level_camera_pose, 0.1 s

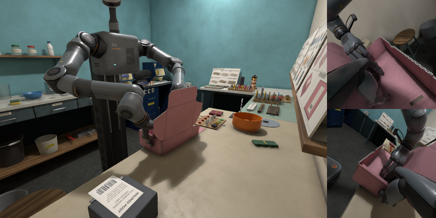R -52 342 595, 0 100 0, 71 0 70, 4, tips 17 45 120, 25 65 123, 6 67 123, -14 68 120. L 49 364 706, 4 100 -5, 71 1 71, 48, tips 16 -14 123, 27 -81 124, 6 -77 124, -16 -80 121. Base. Camera 1204, 0 30 96, 100 1 0
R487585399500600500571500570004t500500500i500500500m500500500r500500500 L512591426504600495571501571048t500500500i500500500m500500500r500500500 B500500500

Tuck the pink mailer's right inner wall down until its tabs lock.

R488586399500600501571499570000t504521490i499486495m500494498r500497500 L513595427504600495571500571033t501497500i500503500m500498500r500501500
